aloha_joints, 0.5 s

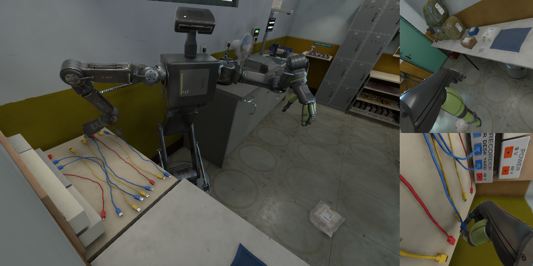R joints 16 97 -121 122 -5 -80 140, -88 -581 46, -57 -38 -73, 54 -84 1, 2, tips 15 36 123, 16 61 124, 7 45 63, -10 43 56, -22 42 51. L joints 75 58 -41 106 67 -98 35, 498 313 391, 0 0 -100, -100 0 0, 96, tips 15 12 123, 21 -106 124, 4 -106 125, -13 -107 122, -28 -104 102. Torso joints 453. Base. Camera 948 -364 763, -72 36 -59, 39 92 9
[1.316, 1.020, -0.723, 1.857, 1.172, -1.709, 0.618, 1.00, 0.015, 0.012, 0.123, 0.021, -0.106, 0.124, 0.004, -0.106, 0.125, -0.013, -0.107, 0.122, -0.028, -0.104, 0.102, 0.272, 1.700, -2.119, 2.138, -0.082, -1.395, 2.436, 0.02, 0.015, 0.036, 0.123, 0.016, 0.061, 0.124, 0.007, 0.045, 0.063, -0.010, 0.043, 0.056, -0.022, 0.042, 0.051, 0.453, 0.000, 0.000, 0.000]

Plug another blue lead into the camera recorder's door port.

[1.316, 1.020, -0.723, 1.857, 1.172, -1.709, 0.618, 1.00, 0.015, 0.012, 0.123, 0.021, -0.106, 0.124, 0.004, -0.106, 0.125, -0.013, -0.107, 0.122, -0.028, -0.104, 0.102, 0.159, 1.753, -2.184, 2.187, -0.510, -1.511, 2.387, 0.00, 0.016, 0.048, 0.119, 0.018, 0.049, 0.120, 0.007, 0.045, 0.063, -0.010, 0.042, 0.056, -0.022, 0.042, 0.051, 0.453, 0.000, 0.000, 0.000]
